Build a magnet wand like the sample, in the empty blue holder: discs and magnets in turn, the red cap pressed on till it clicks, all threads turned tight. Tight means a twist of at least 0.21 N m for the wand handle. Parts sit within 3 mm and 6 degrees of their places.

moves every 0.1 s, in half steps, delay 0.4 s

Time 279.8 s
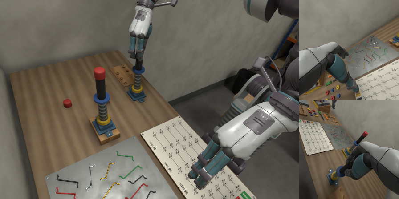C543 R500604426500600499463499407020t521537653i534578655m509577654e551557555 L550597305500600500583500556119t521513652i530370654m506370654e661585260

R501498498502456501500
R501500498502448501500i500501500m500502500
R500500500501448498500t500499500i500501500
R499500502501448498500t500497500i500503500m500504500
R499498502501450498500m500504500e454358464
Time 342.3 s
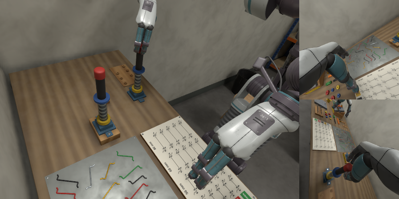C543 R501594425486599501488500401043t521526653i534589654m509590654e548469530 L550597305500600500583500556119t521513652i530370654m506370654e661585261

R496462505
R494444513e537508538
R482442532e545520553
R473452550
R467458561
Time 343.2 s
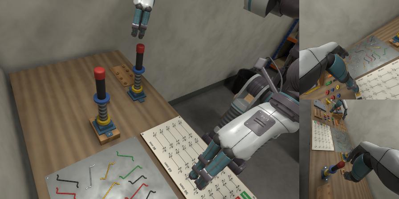C543 R497580433486599501488499401042t521527653i534589654m509590654e558474542 L550597305500600500583500556119t521513652i530370654m506370654e661585260

R495494509
hold
hold
hold
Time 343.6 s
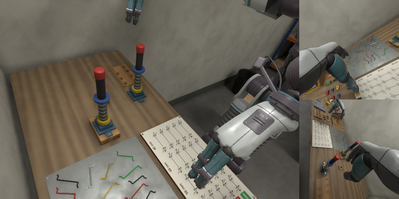C543 R491573444486599501488499401042t521527653i534589654m509590654e565481551 L550597305500600500583500556119t521513652i530370654m506370654e661585261

hold
hold
hold
hold
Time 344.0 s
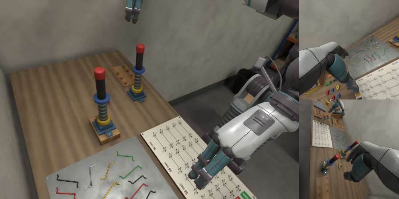C543 R491573444486599501488500401042t521527653i534589654m509590654e566481551 L550597305500600500583500556119t521513652i530370654m506370654e661585260

hold
hold
hold
hold
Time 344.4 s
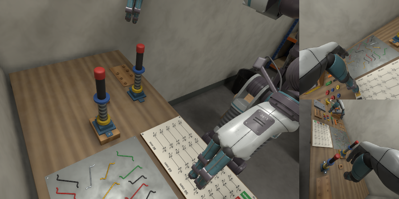C543 R491573444486599501488500401042t521527653i534589654m509590654e566481551 L550597305500600500583500556119t521513652i530370654m506370654e661585260

hold
hold
hold
hold
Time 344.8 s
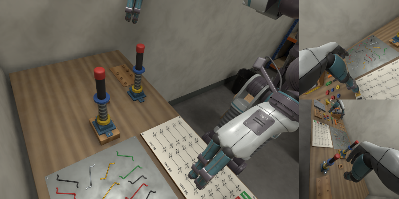C543 R491573444486599501488500401042t521527653i534589654m509590654e566481551 L550597305500600500583500556119t521513652i530370654m506370654e661585260

done
